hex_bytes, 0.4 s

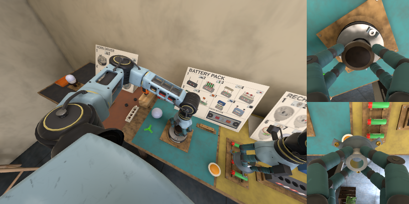R 347 422 70, 0 100 0, 90 0 -44, 10, tips 19 -15 129, 19 11 130, -19 11 130, -19 -13 130. L 142 532 251, 0 100 1, 56 0 -83, 44, tips 19 30 131, 19 -30 131, -19 -30 131, -19 30 131. Base. Head 41 50. Camera 619, 0 77 64, 100 0 0

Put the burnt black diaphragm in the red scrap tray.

800800800800800800FFF8008008008008008008008008008008008008243F46EF8BE86767FBD2800800800800800800800800800800800800800800800800800
